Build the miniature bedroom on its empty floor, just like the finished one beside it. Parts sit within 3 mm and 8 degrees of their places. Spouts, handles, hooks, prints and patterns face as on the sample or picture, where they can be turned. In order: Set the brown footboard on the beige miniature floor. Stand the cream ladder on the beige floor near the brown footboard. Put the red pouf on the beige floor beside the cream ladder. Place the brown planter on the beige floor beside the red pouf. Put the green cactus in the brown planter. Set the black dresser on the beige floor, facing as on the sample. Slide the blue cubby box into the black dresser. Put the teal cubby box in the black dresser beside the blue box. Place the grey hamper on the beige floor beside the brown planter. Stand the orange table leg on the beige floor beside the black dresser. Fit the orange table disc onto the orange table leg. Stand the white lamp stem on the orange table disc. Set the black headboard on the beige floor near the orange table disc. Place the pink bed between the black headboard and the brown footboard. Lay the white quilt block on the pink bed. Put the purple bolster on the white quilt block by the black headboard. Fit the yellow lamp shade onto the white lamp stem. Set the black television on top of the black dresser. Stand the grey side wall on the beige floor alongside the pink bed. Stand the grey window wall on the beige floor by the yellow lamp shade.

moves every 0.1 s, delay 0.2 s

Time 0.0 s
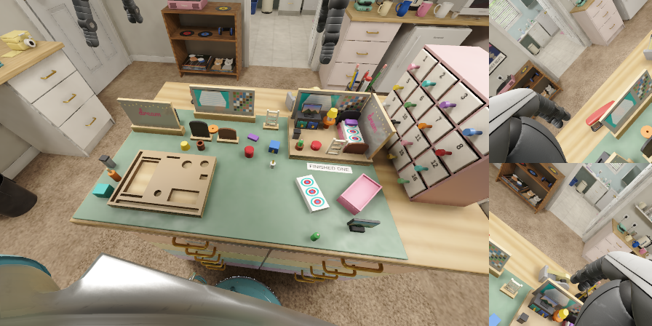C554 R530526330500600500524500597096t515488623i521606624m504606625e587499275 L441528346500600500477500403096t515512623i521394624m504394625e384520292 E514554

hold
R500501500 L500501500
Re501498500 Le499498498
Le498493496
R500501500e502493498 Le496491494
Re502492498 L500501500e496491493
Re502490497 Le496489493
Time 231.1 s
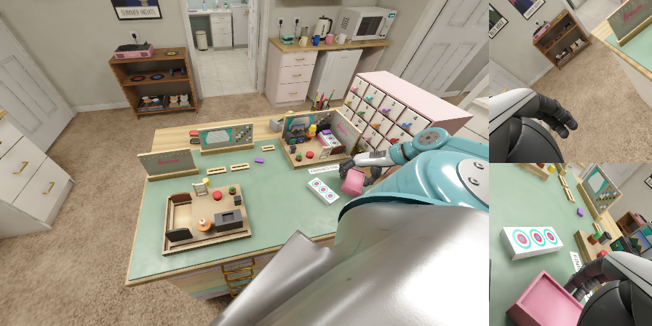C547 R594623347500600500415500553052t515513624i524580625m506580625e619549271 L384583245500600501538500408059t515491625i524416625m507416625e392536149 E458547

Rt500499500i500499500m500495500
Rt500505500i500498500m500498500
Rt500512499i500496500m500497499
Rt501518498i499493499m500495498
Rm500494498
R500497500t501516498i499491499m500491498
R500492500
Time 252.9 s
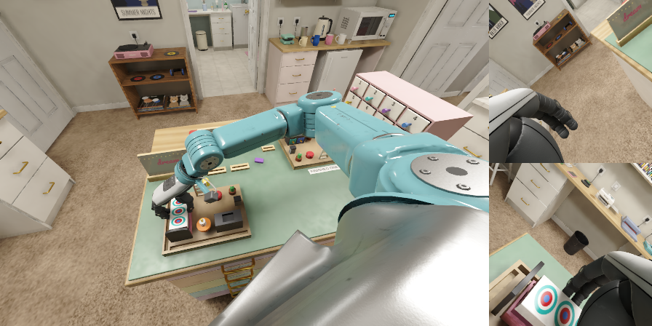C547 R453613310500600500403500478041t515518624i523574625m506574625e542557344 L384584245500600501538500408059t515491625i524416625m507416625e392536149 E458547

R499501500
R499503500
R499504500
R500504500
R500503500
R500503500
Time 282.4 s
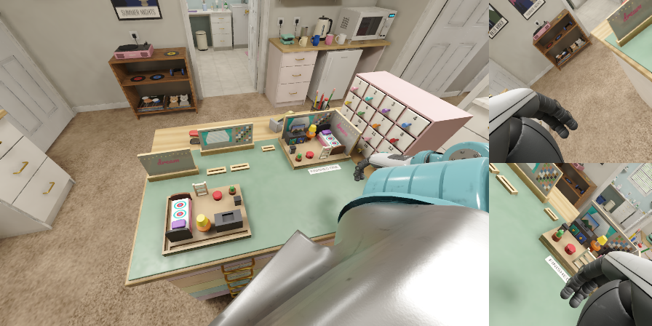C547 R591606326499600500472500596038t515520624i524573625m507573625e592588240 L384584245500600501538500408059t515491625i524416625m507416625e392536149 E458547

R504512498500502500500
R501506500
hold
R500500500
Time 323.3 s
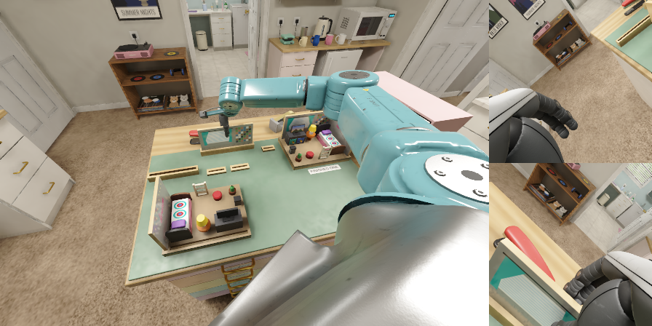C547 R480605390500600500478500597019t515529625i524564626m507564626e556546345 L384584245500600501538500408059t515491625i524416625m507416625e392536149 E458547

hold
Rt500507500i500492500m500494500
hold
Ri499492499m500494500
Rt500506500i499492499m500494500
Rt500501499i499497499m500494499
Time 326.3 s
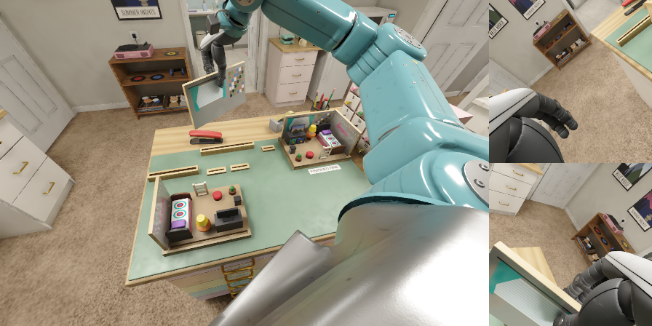C547 R480549372501600500426500568004t514536625i524555626m507556626e564528343 L384584245500600501538500408059t515491625i524416625m507416625e392536149 E458547

R499490479499481500500
R499491480500481500500
R500493480500481500500
R500494480499481500500t503514495
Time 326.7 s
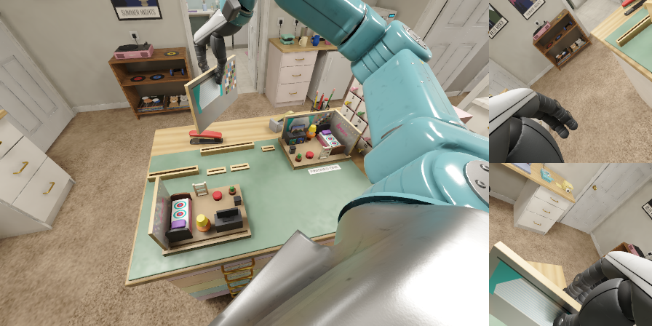C547 R480544363501600500410500544004t514536625i524555626m507556626e565527343 L384584245500600501538500408059t515491625i524416625m507416625e392536149 E458547

R499495480499481500500
R499496480500481500500
R499497480500481500500
R499497479500482500500
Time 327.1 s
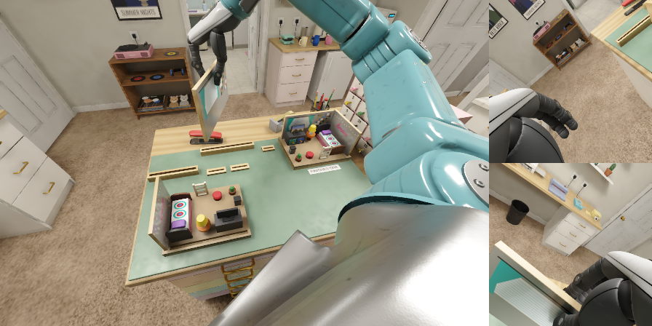C547 R479542354500600500401500517004t515537625i524555626m507556626e565528343 L384584245500600501538500408059t515491625i524416625m507416625e392536149 E458547

R499498480500482500500e497499501
R499498481500482500500e497498502
R500499483499484499500e495498502
R500499488499489499500
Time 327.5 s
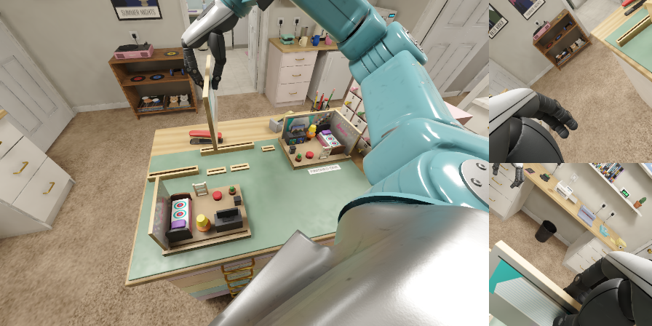C547 R479541345500600501401500486004t515537625i524555626m507556626e564528343 L384584245500600501538500408059t515491625i524416625m507416625e391536149 E458547

R500499495500495500500
hold
R500500500
hold
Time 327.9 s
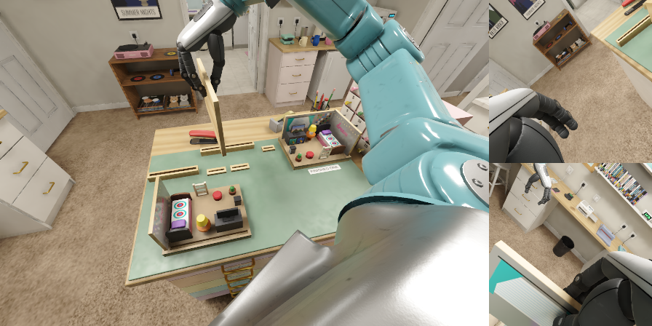C547 R479540342500600501403501476004t515537625i524555626m507556626e563528343 L384584245500600501538500408059t515491625i524416625m507416625e392536149 E458547

hold
R500500494500494500500
R500499487500488500500
R499499482500484500500
R499500481500482500500
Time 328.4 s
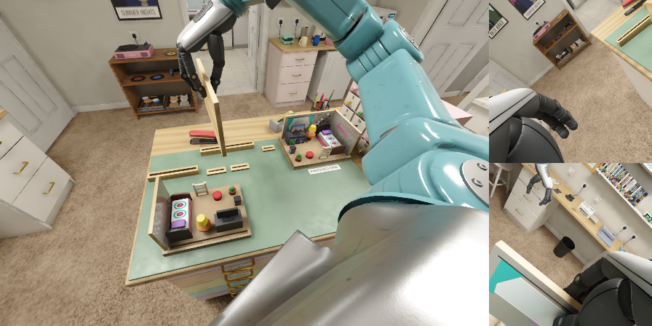C547 R479540339500600501405501468004t515537625i524555626m507556626e562528344 L384584245500600501538500408059t515491625i524416625m507416625e392536149 E458547

R499500480500481500500
R500500480500481500500
R500499480499481500500
R499499480499481499500
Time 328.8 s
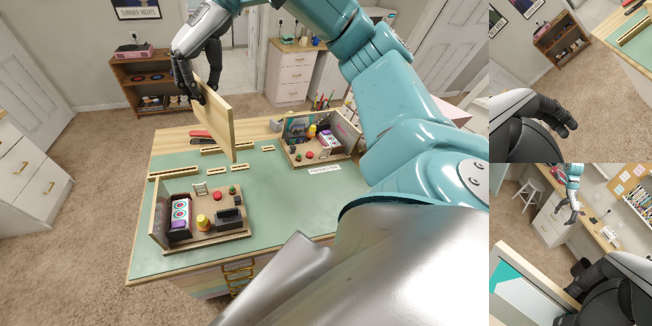C547 R479541332500600501416501446004t515537625i524555626m507556626e558528344 L384584245500600501538500408059t515491625i524416625m507416625e392536149 E458547

R499500480500481499500e487499502
R499500479500481500500e488496501
R499500479500481500500e487497501
R500500480500481500500e483499501
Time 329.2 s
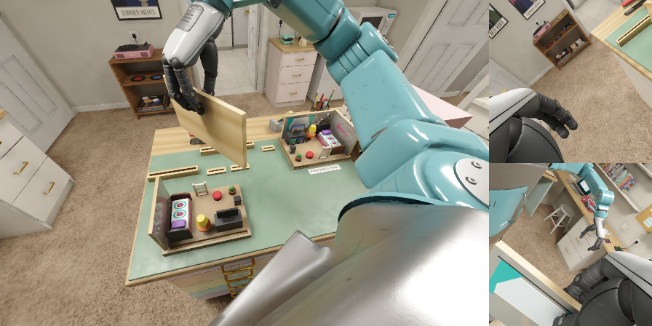C547 R479540323500600501434501425004t515537625i524555626m507556626e552528345 L384584245500600500538500408059t515491625i524416625m507416625e392536149 E458547

R499501480500481500500 Le500501500
R499501480500481500500
R499504480500481500500t504514496
R499506480499481500500
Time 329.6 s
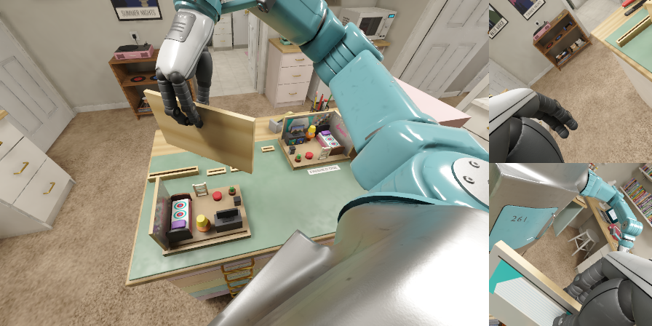C547 R478541314500600501458501409004t515537625i524555626m507556626e544529346 L384584245501600500538500408059t515491625i524416625m507416625e391536149 E458547

R500512479499481499500e484505500
R500517480500481499500e486506500
R499526480500482500500
R499535480500482500500
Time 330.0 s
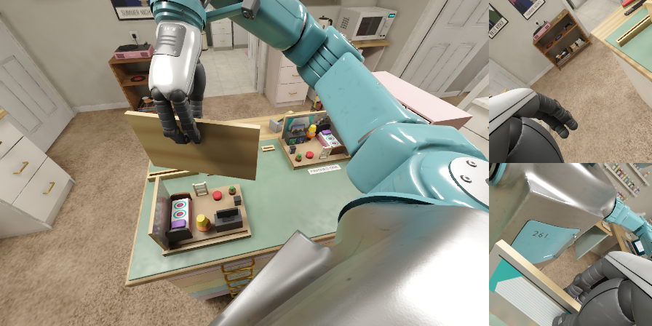C547 R478545305500600500486500401004t515536625i524555626m507556626e537531346 L384584245500600500538500408059t515491625i524416625m507416625e391536149 E458547

R499544482500484500500
R500549486500486500500
R500552489500489500500e497526499
R500553492500493500500e501524498
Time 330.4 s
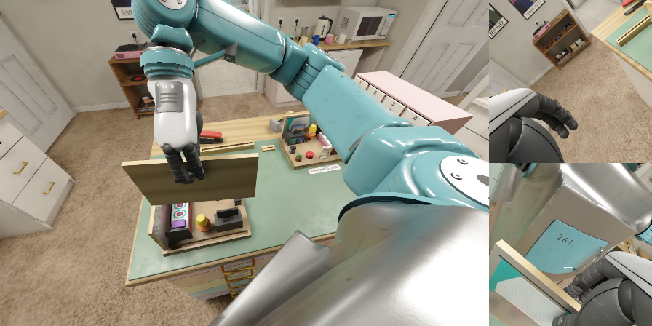C547 R478561298500600501511501401004t515536625i524555626m507556626e532541345 L384584245500600501538500408059t515491625i524416625m507416625e392536149 E458547

R500550495500495500500
R500545497
R500538498500498500500
R500530500
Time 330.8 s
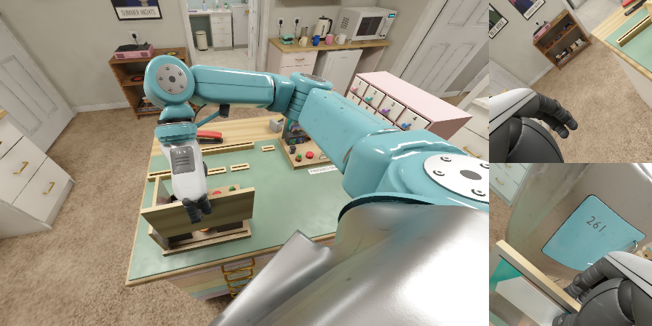C547 R478584295500600500521500402004t515536625i524555626m507556626e532552344 L384584245500600501538500408059t515491625i524416625m507416625e392536149 E458547

R500522500
R500515500
R500507500
hold
